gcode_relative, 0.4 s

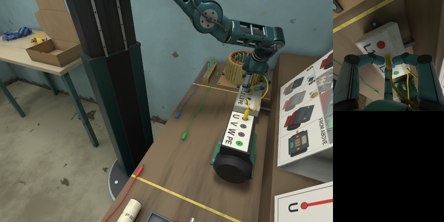R 331 407 860, 13 -5 -99, 86 -48 14, 20, tips 0 -18 137, 16 9 136, -16 9 137. Base. Camera 627 -317 1355, -59 47 -65, 65 76 -5

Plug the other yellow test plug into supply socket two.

G91 G1 X1.6 Y0.3 Z0.7 A1.3 B3.4 C-5.2 S8.1
M100 (thumb) 0.0 6.4 0.0
M100 (index) -5.2 -2.5 0.0
M100 (middle) 6.8 -4.3 -0.5
